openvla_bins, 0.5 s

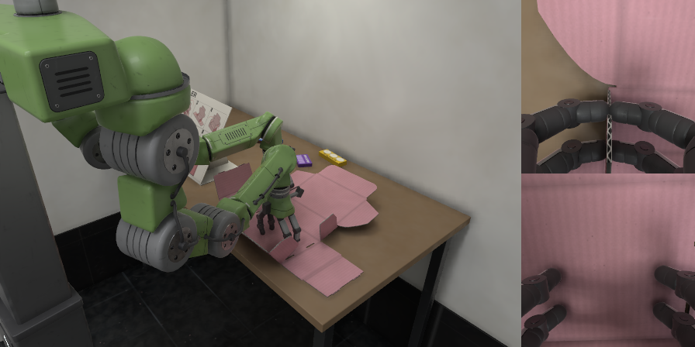R 51 184 1201, 1 87 49, 63 38 -68, 80, tips 18 -48 147, 18 48 146, -18 49 146, -18 -47 146. L 60 62 1369, 15 79 59, 64 38 -67, 0, tips 18 8 130, 18 -7 130, -18 -7 131, -18 7 131. Base. Camera 1541, 0 -87 -49

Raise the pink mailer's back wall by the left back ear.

128 128 129 128 128 128 161 128 128 128 128 128 128 128 127 129 128 128 128 102 122 100 154 144 100 1 128 125 126 128 133 124 128 133 123 128 123 122 128 128 128
